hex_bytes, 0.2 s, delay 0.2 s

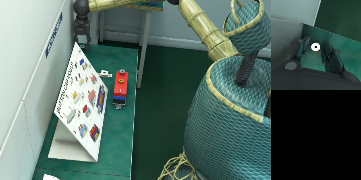R -182 1073 1508, 0 100 0, 100 0 -2, 49. Camera 1099, 7 67 74, 99 -10 0

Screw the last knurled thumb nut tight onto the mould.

7FE7FE8008008007FF909
